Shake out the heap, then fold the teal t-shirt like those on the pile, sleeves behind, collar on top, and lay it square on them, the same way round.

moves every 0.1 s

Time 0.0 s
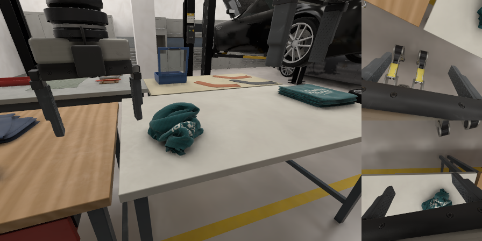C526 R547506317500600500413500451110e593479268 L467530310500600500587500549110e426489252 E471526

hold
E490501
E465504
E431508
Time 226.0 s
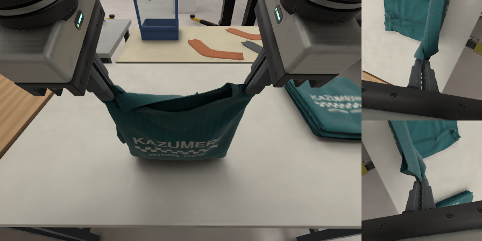C548 R528537301500594534501466594003e600483272 L473537298500594534500534406004e401495282 E500548

hold
hold
L500500500
hold
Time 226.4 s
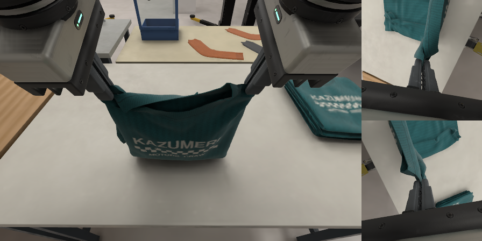C548 R528537301500594534501466594003e600483272 L473537298500594534500534406004e401495282 E500548

hold
hold
hold
hold
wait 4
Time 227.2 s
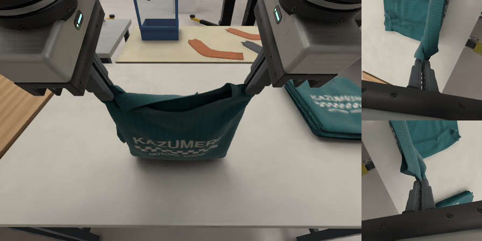C548 R528537301500594534500466594003e600483272 L473537298500594534500534406004e401495282 E500548

R500500511498500500500 L500501511497500500500
R500502522495500499500 L500502522494500500500e501506505
R500505528493500499500 L500505527493500500500e502507506
R500507527493500500500 L500507526494501500500
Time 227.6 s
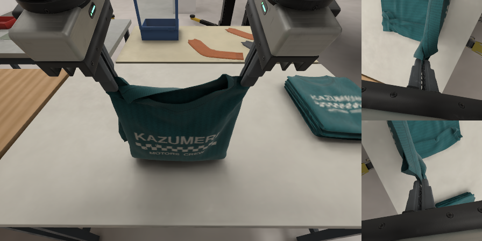C548 R528538309500596528500472596003e598485276 L473538306500596527500527404004e402497284 E500548

R500508525493500500500 L499508525494501500500
R499509524494500500500e491506513 L498509525494500500500
R499510524495500500500e491505512 L498510524495500500500
R499511524495500501500e492507512 L499511523495500500500
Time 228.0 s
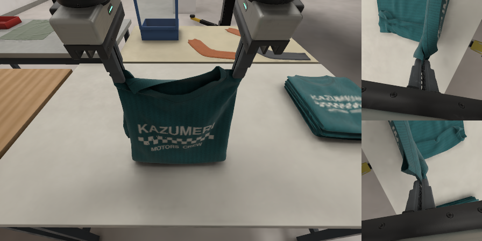C548 R528542319500598518500482598003e594488282 L472542316500598518499518402004e404501288 E500548

R499515524496500501500 L499515523496500500500
R499519524497500501500 L499519524496500500500
R498522523497500501500 L499522523496500500500
R498524522497500502500 L499525522496500500500
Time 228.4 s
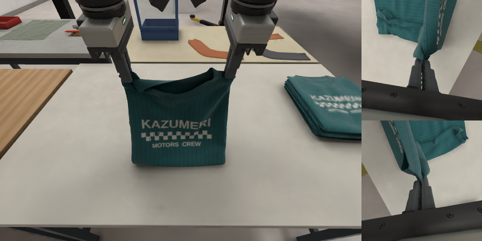C548 R527550330499599512501488599003e591493288 L472550327500599511499511401004e406507292 E500548

R499527522497500502500 L498527522496500500500
R499528522497500501500 L498527522496500500500
R498528522496500501500 L499527522496500500500
R498527522497500502500 L499527522496500500500e512511509
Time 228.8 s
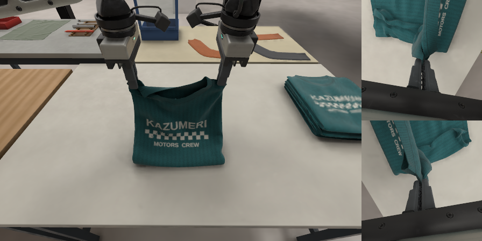C548 R527562340497600506501494600003e587501294 L471562336500600504499504400004e410513296 E500548

R498525522498500502500 L498526522496500500500e512510508
R499524523 L498524522
R498523523500500501500 L498524523
R498523523501500502500 L498523523500500500500
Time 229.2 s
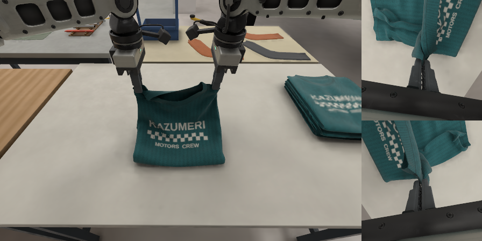C548 R526573349495600504501496600003e582508299 L470573346500600500499500400004e415518299 E500548

R499523524502500502500 L498523523
R498523524502500502500 L499523524
R498523523502500502500 L499523524
R498523523502500502500 L498523523
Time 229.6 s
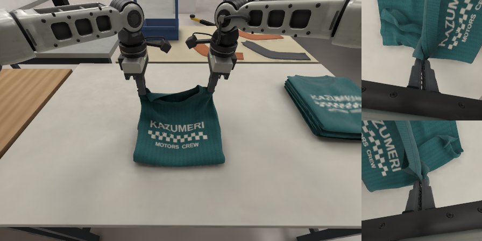C548 R525583360491599506501494600003e576516302 L470583357500600500499500400004e422524303 E500548

R498522522502500502500 L498522522
R498521521502500502500 L498521521
R499520520502500502500 L498520520501500500500
R498519520503501502500 L499519519502500500500
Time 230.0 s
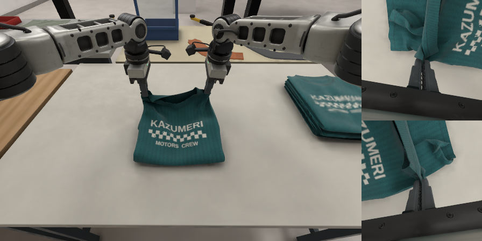C548 R525592369489599508501492600003e569524305 L469592366500600500499500400004e431530305 E500548

R498519519505501502500 L499518519504500500500
R499518518506501502500 L498518518506500500500
R499517518506501502500 L498517517506500500500
R499516518507501502500 L499516517506500500500
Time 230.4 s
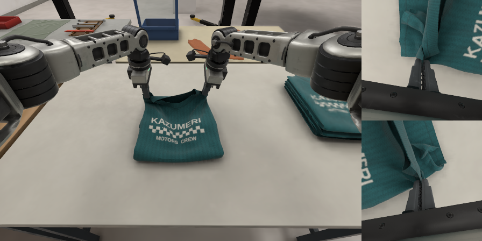C548 R524600377486598516503484599003e564531306 L468600374500600507499507400004e437535306 E500548

R499516517507501502500 L499516516505500500500
R499514515506501502500 L499514514505499500500
R499509509 L499509509
R500503503502500500500 L499503504502500500500
